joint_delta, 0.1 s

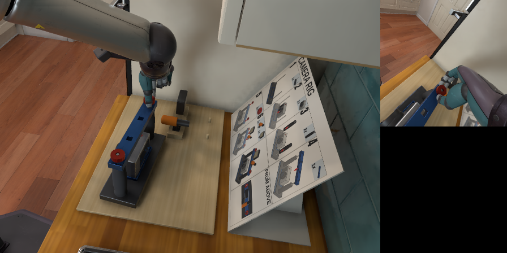R joints 8 60 49 82 -5 50 -87, 500 293 166, 0 0 -100, -37 93 0, 21, tips 14 27 124, 24 63 125, 7 63 125, -10 42 56, -22 41 51. Torso joints 865. Camera 753 -267 643, -18 72 -68, 94 33 10

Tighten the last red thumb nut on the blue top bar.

R496396432655583219728485t503513496i499493498m499495498r500501499l501499501
